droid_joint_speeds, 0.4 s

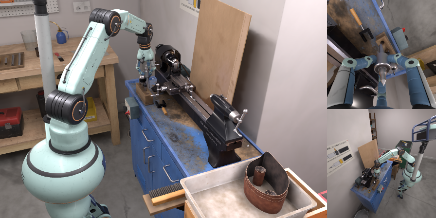R joints -43 37 75 -4 58 -75, 455 418 1050, 7 6 -100, -49 87 2, 32, tips 0 -21 145, 20 12 146, -23 15 145. Torso joints 312. Base. Camera -34 -1054 1755, 32 79 -52, 93 -37 0

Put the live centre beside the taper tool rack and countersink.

[0.11, 0.05, 0.18, 0.29, -0.29, -0.25, 0.88, 0.000, -0.003, 0.003, 0.000, 0.000, 0.000, 0.000, 0.000, 0.000, 0.000, 0.000, 0.000, 0.000]
